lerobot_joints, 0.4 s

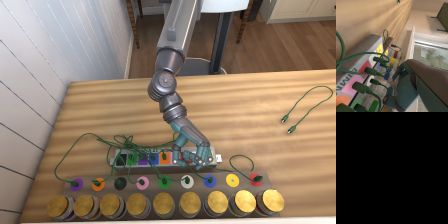R joints 8 79 188 67 -42 -150, 878 -3 93, 86 -11 -50, 13 99 0, 7, tips 18 29 104, 18 67 105, 6 36 86, -8 31 78, -18 32 70. Torso joints 609. Base. Camera 1026 -17 582, -55 -11 -83, -12 99 -5
{"j1.pos": 8.2, "j2.pos": 79.4, "j3.pos": 187.6, "j4.pos": 66.6, "j5.pos": -41.9, "j6.pos": -150.0, "grip.pos": 8, "thumb_x.pos": 17.5, "thumb_y.pos": 29.1, "thumb_z.pos": 104.1, "index_x.pos": 17.8, "index_y.pos": 66.6, "index_z.pos": 105.3, "middle_x.pos": 6.2, "middle_y.pos": 36.1, "middle_z.pos": 86.1, "ring_x.pos": -8.2, "ring_y.pos": 31.2, "ring_z.pos": 77.9, "little_x.pos": -18.1, "little_y.pos": 32.3, "little_z.pos": 70.3, "t1.pos": 608.7, "forward.pos": 0.0, "left.pos": 0.0, "turn_left.pos": 0.0}

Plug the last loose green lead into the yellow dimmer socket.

{"j1.pos": 8.2, "j2.pos": 80.3, "j3.pos": 185.6, "j4.pos": 65.7, "j5.pos": -42.3, "j6.pos": -148.8, "grip.pos": 8, "thumb_x.pos": 17.5, "thumb_y.pos": 28.5, "thumb_z.pos": 103.8, "index_x.pos": 17.2, "index_y.pos": 66.9, "index_z.pos": 104.5, "middle_x.pos": 6.2, "middle_y.pos": 35.8, "middle_z.pos": 86.0, "ring_x.pos": -8.3, "ring_y.pos": 31.0, "ring_z.pos": 77.3, "little_x.pos": -17.6, "little_y.pos": 32.5, "little_z.pos": 70.5, "t1.pos": 608.7, "forward.pos": 0.0, "left.pos": 0.0, "turn_left.pos": 0.0}
